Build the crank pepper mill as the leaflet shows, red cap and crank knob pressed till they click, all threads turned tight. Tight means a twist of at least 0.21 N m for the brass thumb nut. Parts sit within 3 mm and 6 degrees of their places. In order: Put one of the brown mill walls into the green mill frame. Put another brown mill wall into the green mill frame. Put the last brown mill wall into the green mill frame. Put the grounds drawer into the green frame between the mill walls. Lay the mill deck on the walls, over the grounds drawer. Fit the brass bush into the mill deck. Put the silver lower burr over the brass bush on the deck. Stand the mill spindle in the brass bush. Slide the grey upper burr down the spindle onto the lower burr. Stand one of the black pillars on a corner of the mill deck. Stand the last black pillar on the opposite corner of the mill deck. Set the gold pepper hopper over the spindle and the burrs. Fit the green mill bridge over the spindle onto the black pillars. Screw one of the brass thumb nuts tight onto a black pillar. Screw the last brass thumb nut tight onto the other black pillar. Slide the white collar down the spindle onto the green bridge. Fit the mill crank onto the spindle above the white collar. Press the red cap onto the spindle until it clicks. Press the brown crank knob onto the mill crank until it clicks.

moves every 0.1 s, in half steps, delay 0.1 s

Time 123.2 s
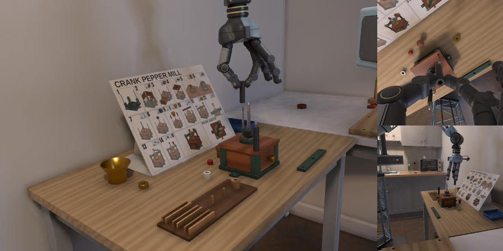C516 R535543490505600501597495523010t500482675i530596676m500515677r470595676e543395404

hold
hold
hold
R500504500503498499500
R502508501
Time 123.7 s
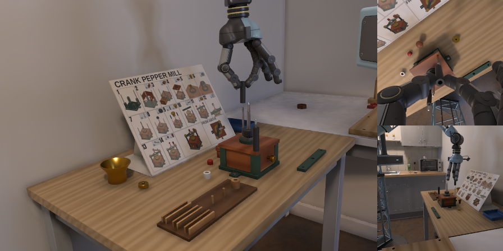C516 R535543490505600501597495523010t500482675i530596676m500515677r470595676e543395405

R500510500
R500510500501500498500
R500510500
R500510500
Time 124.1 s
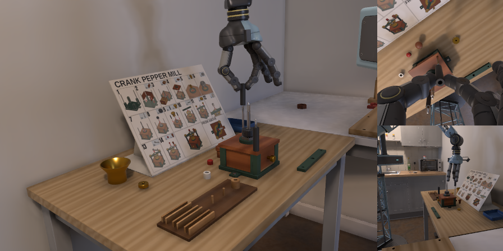C516 R535545490506600502597493524010t500482675i530596676m500515677r470595676e542396405

R502510501
R503510499
R501506498
hold
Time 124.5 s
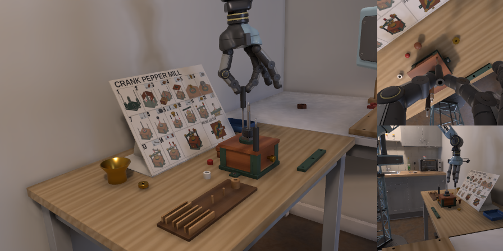C516 R535547490506600503597493523010t500482675i530596676m500515677r470595676e542397406

hold
R500520500
R500540500
R500554500
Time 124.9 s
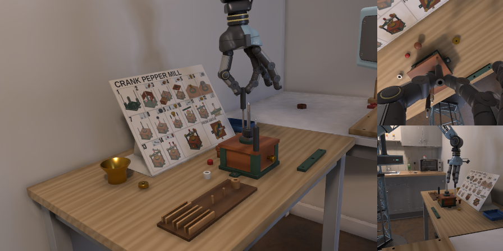C516 R535548490506600503597493523010t500482675i530596676m500515677r470595676e542398406

R502554501
R502556501
R500552500e488534521
R500542500e490528515
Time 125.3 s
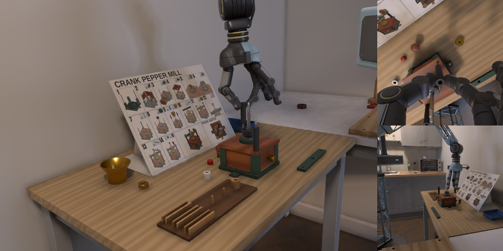C516 R535560490506600502597493523010t500482675i530596676m500515677r470595676e539405411

R500528500e494520513
R501514498e497510508
R500504500e501502503
R500500500e502500501
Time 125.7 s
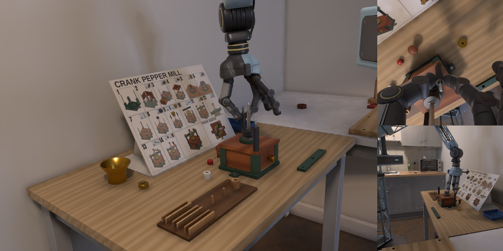C516 R535567490506600502597493523010t500482675i530596676m500515677r470595676e538409414

Re500502500
hold
hold
R500500500499502502500t500510496i500499501m500484494
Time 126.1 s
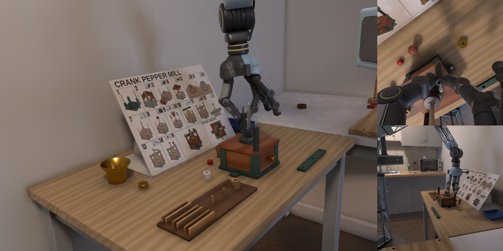C516 R535567490506600503597493523010t500482675i530596676m500515677r470595676e538409414

Rt500503499i500499500m500495498
R500496500500500500500t500499500i500501500m500501500
R500492500i500501500
R498480499500492500500t500499500
